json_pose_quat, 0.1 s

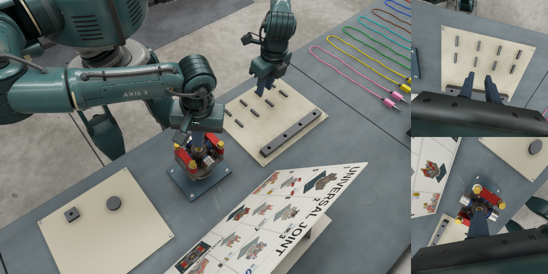R 476 1 163, 1 0 -100, -71 -71 -1, 0. L 424 291 115, 0 1 -100, 2 100 1, 24. Base. Camera 761 -211 716, -43 35 -83, 62 78 1
{"right": {"position": [0.476, 0.001, 0.163], "rotation": [0.002, -0.923, 0.384, -0.005], "gripper": 0.000}, "left": {"position": [0.424, 0.291, 0.115], "rotation": [0.002, 0.012, 1.000, 0.005], "gripper": 0.024}, "base": [0.000, 0.000, 0.000]}

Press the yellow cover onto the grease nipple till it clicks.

{"right": {"position": [0.476, 0.001, 0.152], "rotation": [-0.001, -0.924, 0.383, -0.002]}, "left": {"position": [0.425, 0.292, 0.114]}}
